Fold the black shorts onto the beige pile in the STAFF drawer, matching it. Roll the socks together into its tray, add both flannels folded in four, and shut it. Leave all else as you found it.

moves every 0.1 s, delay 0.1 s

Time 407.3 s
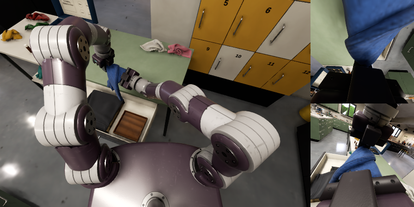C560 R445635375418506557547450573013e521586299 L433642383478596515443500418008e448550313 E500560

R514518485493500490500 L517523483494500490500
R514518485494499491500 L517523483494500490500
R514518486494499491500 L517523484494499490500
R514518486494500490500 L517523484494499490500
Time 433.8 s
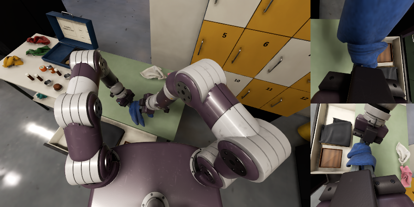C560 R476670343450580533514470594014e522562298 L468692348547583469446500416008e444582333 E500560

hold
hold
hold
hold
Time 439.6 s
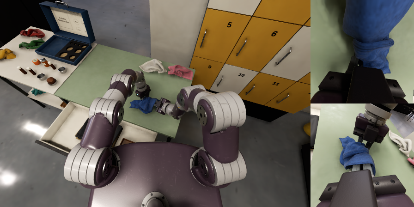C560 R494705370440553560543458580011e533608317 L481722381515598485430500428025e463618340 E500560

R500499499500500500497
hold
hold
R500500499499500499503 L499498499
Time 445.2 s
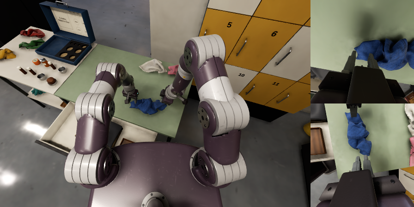C560 R509684360474593526528481594011e530564324 L458718378500600500596500473038e455601339 E500560

L505514498500491500500
L504521498
L502517498
L501509499
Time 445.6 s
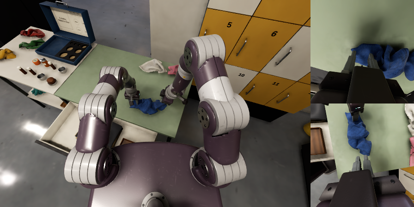C560 R509684360474593526528481594011e530564324 L460724378500600499599500488038e457607340 E500560

R500499498
hold
hold
hold
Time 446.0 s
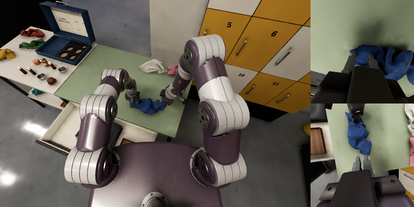C560 R509684360474593527528481594011e530564324 L460726378500600500599500487038e457609340 E500560

hold
L500502499500500500492
hold
hold
hold
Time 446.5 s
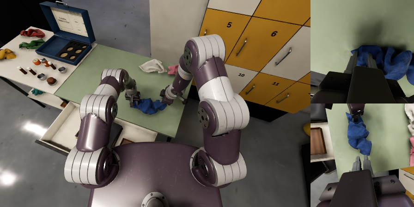C560 R509684360474593527528481594011e530564324 L460726378500600500599500487030e457609340 E500560

L500501498500500500493
hold
hold
hold
L500502498500500500492
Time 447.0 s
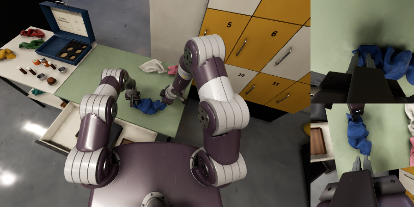C560 R509684360474593526528481594011e530564324 L460726378500600500599500488023e457609340 E500560

hold
hold
hold
L500502498500500500493
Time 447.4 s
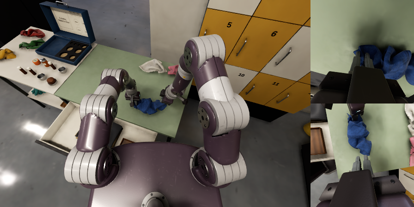C560 R509684360474593526528481594011e530564324 L460726378500600500599500488015e457609340 E500560

hold
hold
hold
L500502498500500500495
hold
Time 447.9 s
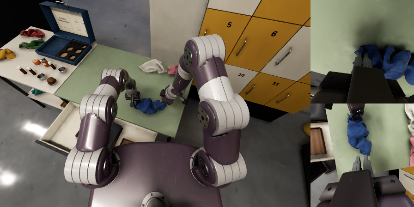C560 R509684360474593526528481594011e530564324 L460726378501600500599499488003e457609340 E500560

hold
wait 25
L496492499
L493482500
L493477501
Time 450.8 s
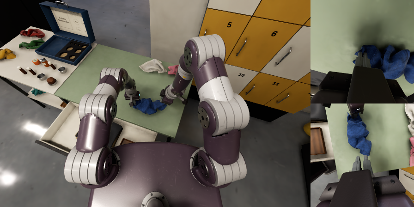C560 R509684360474593526528481594011e530564324 L459724378501600500599499488003e456608340 E500560

L493476501
L493476501
L493475501500501501500
L491470502501501501500
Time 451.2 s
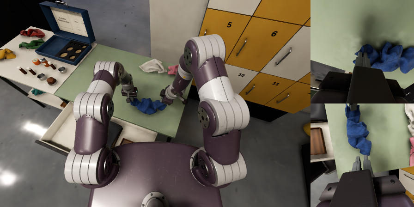C560 R509683360474593526528481594011e530564324 L456713379501600500599499488003e454599339 E500560

L489463503503502501500
L488460503503502501500
L489460502503502501500
L489460502503502501500
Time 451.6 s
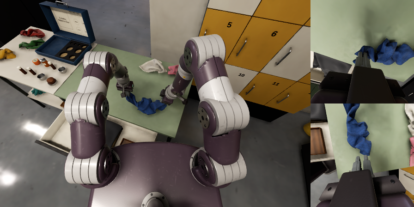C560 R509684360474593526528481594011e530564324 L452697381500600505599501485003e451585336 E500560

L488460503503502501500
L489460503504503501500
L489460503504502501500
L488460503503502501500
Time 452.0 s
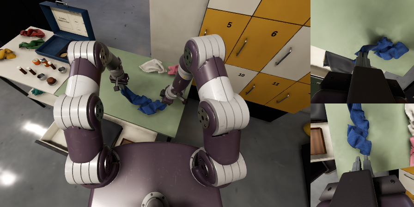C560 R509684360474593526528481594011e530564324 L447680383499599511598503481003e449571330 E500560

L489460502503502500500
L489460503503502500500
L489460503503502501500
L489461503503503501500
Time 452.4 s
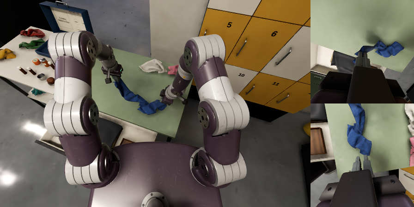C560 R509684360474593526528481594011e530564324 L441662385499599516598504479003e446560323 E500560

L489461502504503501500
L489460502504502501500
L490460502503502501500
L489460503503502501500
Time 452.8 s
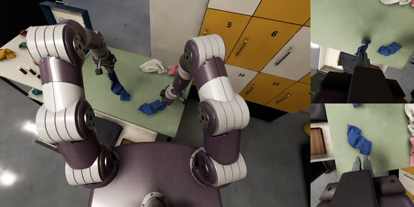C560 R509684360474593526528481594011e530564324 L436645387499598522597507475003e444552316 E500560

L490463503503502501500
L494476501
L499492500501500500500
hold
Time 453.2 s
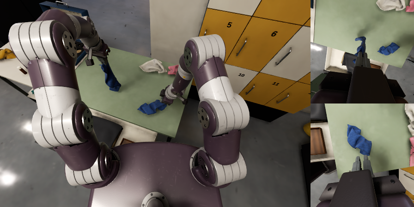C560 R509684360474593526528481594011e530564324 L433632388498597525596509473003e443547311 E500560

hold
hold
L500499498
hold
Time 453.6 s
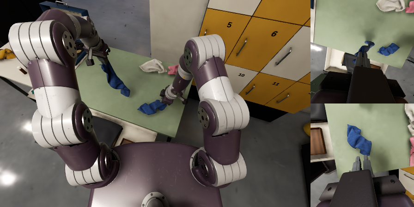C560 R509684360474593526528481594011e530564324 L433632388499597526596509474003e443547310 E500560

hold
hold
hold
hold
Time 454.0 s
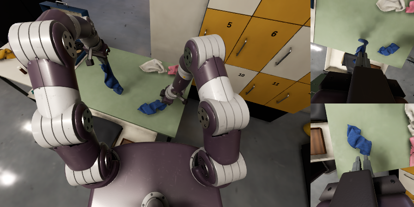C560 R509684360474593526528481594011e530564324 L433632388499597526596508474003e443546310 E500560

hold
hold
hold
hold
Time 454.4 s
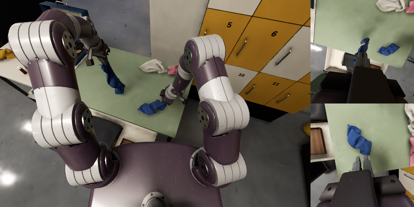C560 R509684360474593526528481594011e530564324 L433632388499597526596508474003e443546310 E500560

hold
hold
hold
hold
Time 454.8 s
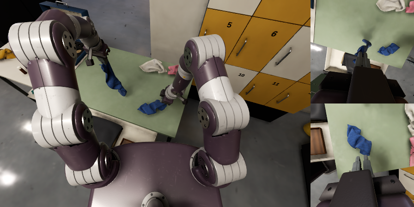C560 R509684360474593526528481594011e530564324 L433632388499597526596508474003e443546310 E500560

hold
hold
hold
hold
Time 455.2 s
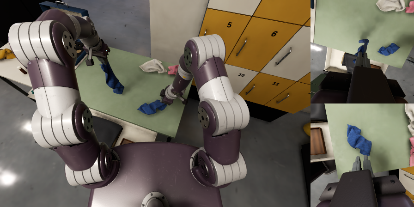C560 R509684360474593526528481594011e530564324 L433632388499597526596508474003e443546310 E500560

hold
hold
hold
hold
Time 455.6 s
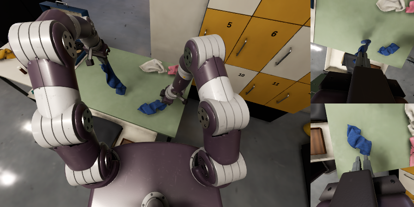C560 R509684360474593526528481594011e530564324 L433632388499597526596508474003e443546310 E500560

hold
hold
hold
hold
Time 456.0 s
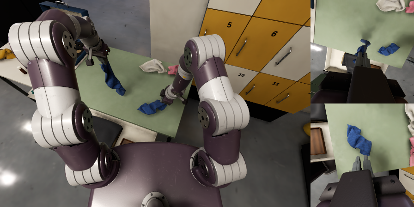C560 R509684360474593526528481594011e530564324 L433632388499597526596508474003e443546310 E500560

hold
hold
hold
hold
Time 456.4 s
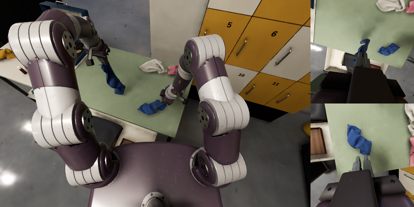C560 R509684360474593526528481594011e530564324 L433632388499597526596508474003e443546310 E500560

hold
hold
hold
hold
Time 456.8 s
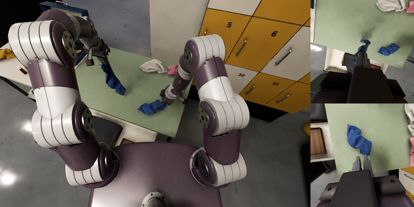C560 R509684360474593526528481594011e530564324 L433632388499597526596508474003e443546310 E500560

hold
hold
hold
hold
